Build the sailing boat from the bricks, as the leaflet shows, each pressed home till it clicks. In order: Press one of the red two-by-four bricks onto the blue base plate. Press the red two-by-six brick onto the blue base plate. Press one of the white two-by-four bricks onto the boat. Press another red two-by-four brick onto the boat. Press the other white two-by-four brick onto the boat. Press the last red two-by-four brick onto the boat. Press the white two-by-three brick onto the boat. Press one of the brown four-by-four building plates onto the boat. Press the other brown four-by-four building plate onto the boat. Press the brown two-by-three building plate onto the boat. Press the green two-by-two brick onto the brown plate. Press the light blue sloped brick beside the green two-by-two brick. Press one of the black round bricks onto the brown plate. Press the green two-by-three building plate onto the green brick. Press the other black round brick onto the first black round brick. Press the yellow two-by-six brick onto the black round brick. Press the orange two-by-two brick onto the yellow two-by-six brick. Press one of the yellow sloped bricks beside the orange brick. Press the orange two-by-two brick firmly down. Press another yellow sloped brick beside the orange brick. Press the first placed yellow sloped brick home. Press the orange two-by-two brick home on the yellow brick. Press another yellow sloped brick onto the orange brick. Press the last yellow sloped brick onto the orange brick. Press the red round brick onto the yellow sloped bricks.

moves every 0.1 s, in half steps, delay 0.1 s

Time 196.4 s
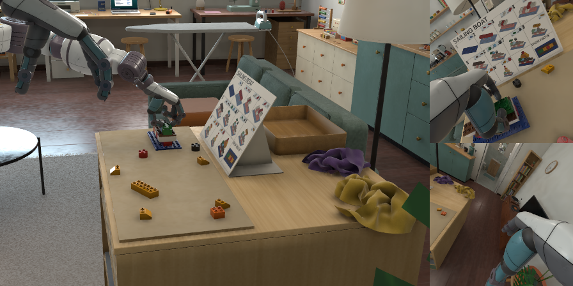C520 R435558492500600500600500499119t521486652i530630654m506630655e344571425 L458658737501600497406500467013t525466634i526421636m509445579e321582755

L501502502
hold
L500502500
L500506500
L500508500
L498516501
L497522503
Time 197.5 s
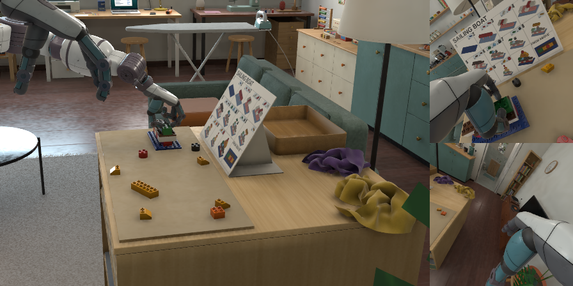C520 R434558492500600500600500499119t521486652i530630654m506630655e344571425 L458660737502600497406501467013t525466633i526419635m509445579e321583755

L500518503
L500510503
L500508503
hold
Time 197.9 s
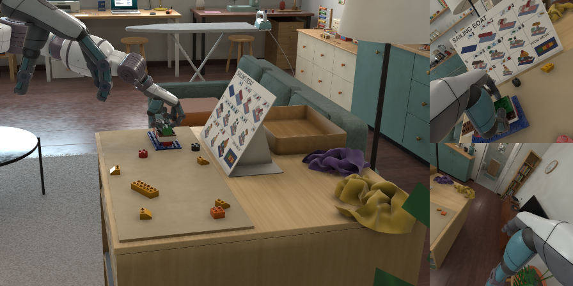C520 R435558492500600500600500499119t521486652i530630654m506630655e344571425 L458660737501600497406500467013t525466633i526420635m509445579e321583755

L500508503
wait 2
L501506502t501492497i502510496
L500504500t500500499i500501500
Lt500501500i500499500
L500502500
L500496500t500502500i500498500
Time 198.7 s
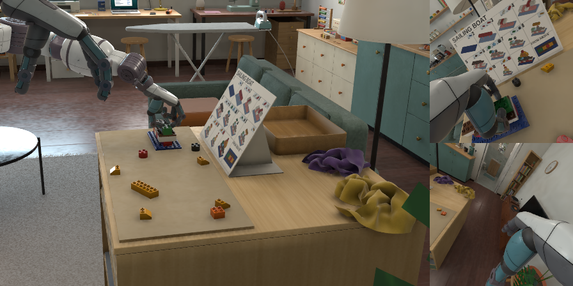C520 R435558493500600500600500499119t521486652i530630654m506630655e344571425 L458660737501600497406500467014t525466632i526419635m509445579e321583755

L500490500
L500476500t500505500i499494500m500500501
L503464500i499494500m500501507
L509462498500498500500t500503501m500500507
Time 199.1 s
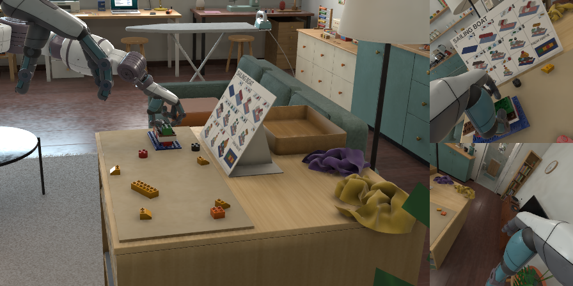C520 R435558493500600500600500499119t521486652i530630654m506630655e344571425 L458657737501600497406500467020t525470632i525415636m509445579e320582755

L517470493500494500500m500500507
L538482483501488502500m500500507
L560492474503482500500m500501506
L579500466504476502500m500500504e590518469
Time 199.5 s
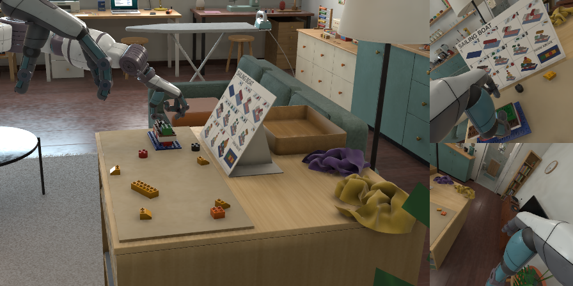C520 R434558493500600500600500499119t521486652i530630654m506630655e344571425 L462651735501600497408500462022t524472633i525412636m509446590e327583753

L586504465504474502500e599516461
L579504466504476502500m500500501
L563510472504480502500
L538526483503488500500
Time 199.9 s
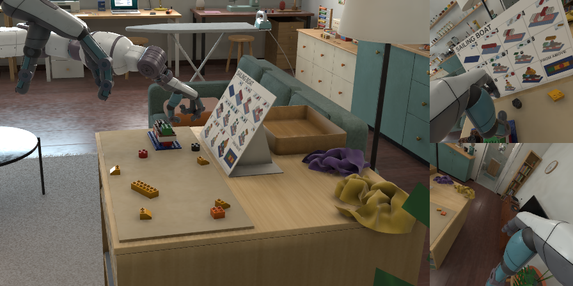C520 R435558492500600500600500499119t521486652i530630654m506630655e344571425 L478651729500600498415499447022t524472633i525412636m509446592e345586745

L522540492502494499500
L507550499
L502548499502498499500
L500534500
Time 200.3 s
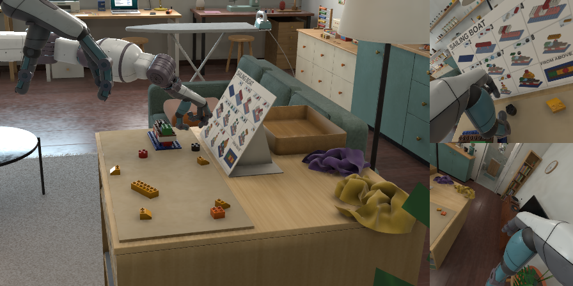C520 R435558493500600500600500499119t521486652i530630654m506630655e344571425 L482659727500600499418499443022t525472633i525412636m509446593e348590743

L500520497
L500508500
hold
hold
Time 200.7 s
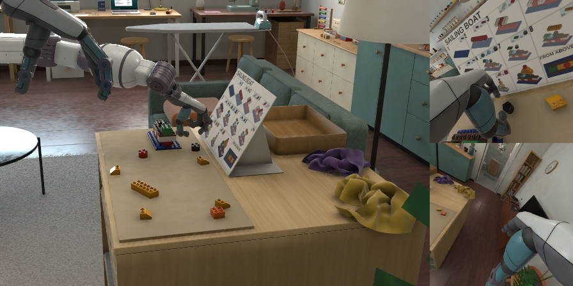C520 R435558493500600500600500499119t521486652i530630654m506630655e344571425 L482663727500600500418500443022t525472633i525412636m509446593e349591743

L501506502500502500500
L504512502
L510526502501504502500
L514538501501506502500e513508491
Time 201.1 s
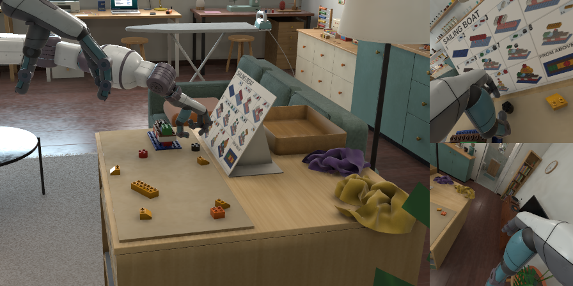C520 R435558493500600500600500499119t521486652i530630654m506630655e344571425 L483665727500600500417500444022t525472633i525412636m509446593e349592742

L510548502e512510492
L505546503
L501532502
L500518500
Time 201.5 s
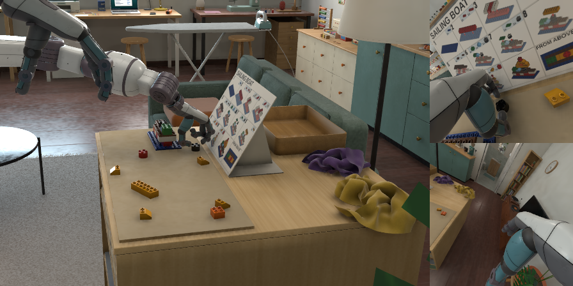C520 R435558493500600500600500499119t521486652i530630654m506630655e344571425 L484674728499600500416499446022t525472633i525412636m509446593e352594740

hold
hold
hold
hold
Lt499498500i500502500
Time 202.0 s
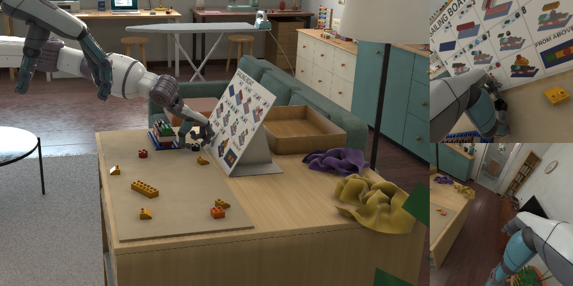C520 R435558493500600500600500499119t521486652i530630654m506630655e344571425 L484675728499600500416500446022t524472633i525412636m509446593e352595740

Lt500494500i501506500
Lt500491500i501509500
Lt500490500i501510500
Lt500495500i500501500
Lt500500498i501505497m500500499
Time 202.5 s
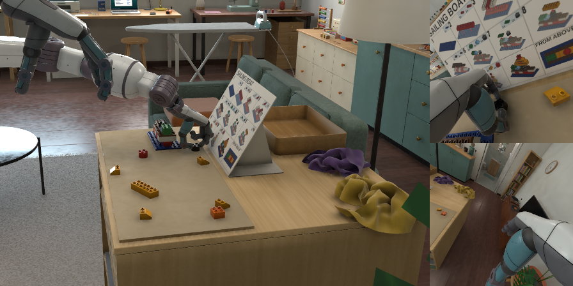C520 R435558493500600500600500499119t521486652i530630654m506630655e344571425 L484674728500600500416500446012t524465634i526419637m509446593e351595740

Lt501495495i502511494m500500496
Lt502490494i503515492
Li502512494m500500496
L500500500t501486495i503515494m500500496
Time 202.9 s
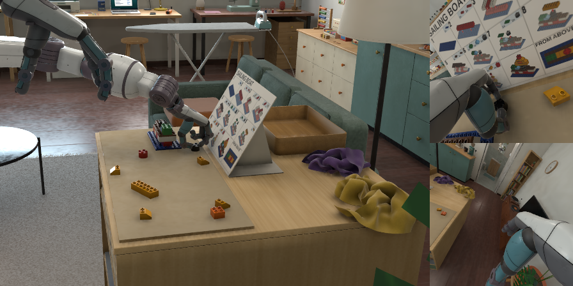C520 R435558493500600500600500499119t521486652i530630654m506630655e344571425 L484675728499600500416500446012t525466633i526420635m509446589e351595740

Lm500500496
L500496500t500490496i502512496m500500496
L500486500t500494497i501508497m500500496
L498462501i501507497m500500496
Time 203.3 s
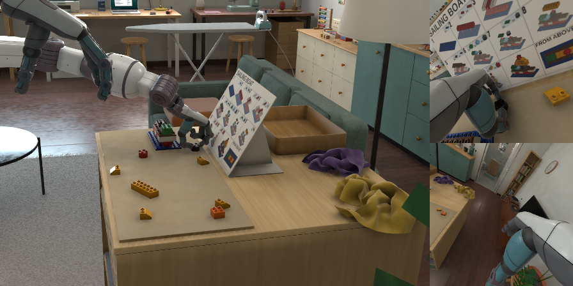C520 R435558493500600500600500499119t521486652i530630654m506630655e344571425 L484674728499600500416500446012t525466633i526420636m509446584e351594741

L495438504500502500500t500494498i501507497m500500496
L480418517500506500500m500499497
L461408534500510500500
L434408555499516498500t500493497i501508497m500499499e416450547
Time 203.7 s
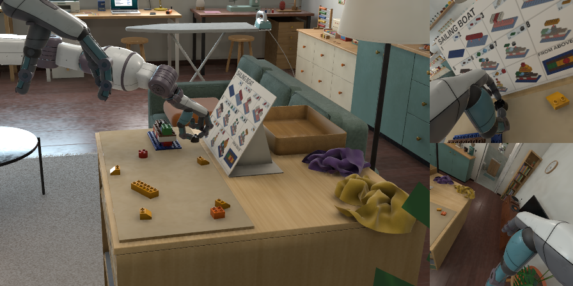C520 R435558492500600500600500499119t521486652i530630654m506630655e344571425 L482661730500600501415500448013t525466633i526420636m509445579e345589745

L412420572499522498500t500492496i501510496
L399450586497526500500t500490496i502511495
L397486585498526501500t500488495i502513494
L411516575498522501500t501487494i503514493
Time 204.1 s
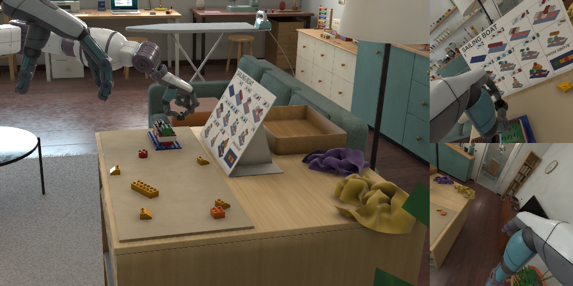C520 R434558493500600500600500499119t521486652i530630654m506630655e344571425 L465648744501600500408501461013t525466634i526420636m509444579e324581754

L432528559498518501500t501486494i503515493
L458526537497512500500
L477516520498506501500
L492506507498502501500
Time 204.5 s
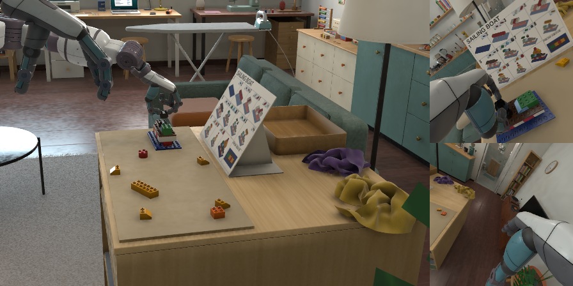C520 R435558493500600500600500499119t521486652i530630654m506630655e344571425 L453652754501600500404501472013t525466634i527420636m509444579e313579756

Lt500489496i501512495
Lt500494497i500508497m500499499
Li501507497
hold
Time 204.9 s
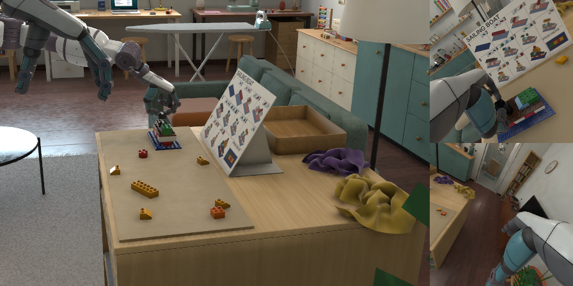C520 R435558493500600500600500499119t521486652i530630654m506630655e344571425 L452653754501600500404500472013t525466634i526420636m509444578e313579756

L500502500
L503506500500502503500
L503512500501504504500
L503516500500504503500
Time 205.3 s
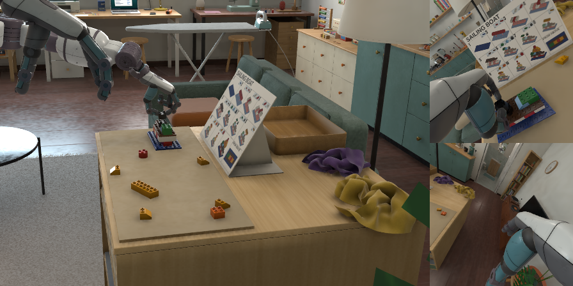C520 R435558493500600500600500499119t521486652i530630654m506630655e344571425 L453653754500600499404499473013t525466634i526420636m509443578e314579756

L501516502500502503500
L501512502
Li501508496m500501501
L500508500t500492497i501510496
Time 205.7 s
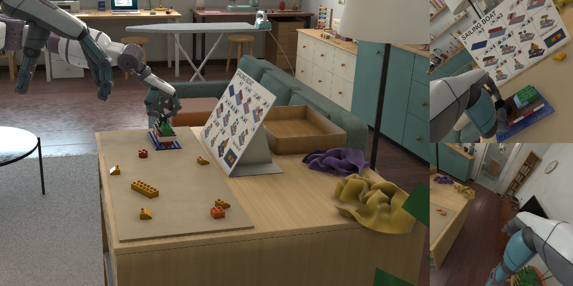C520 R434558492500600500600500499119t521486652i530630654m506630655e344571425 L453655754498600500403498474013t525466633i526420636m509443578e315580756

Lt501491496i502511495
Lt501489496i503513494
Lt501488495i503514493
Lt501486495i503516493
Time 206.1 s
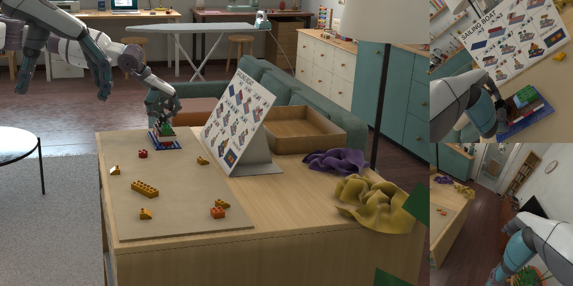C520 R435558492500600500600500499119t521486652i530630654m506630655e344571425 L453656754498600500403498474013t525466633i527420636m509444579e315580756

hold
hold
L499504498
L496502498
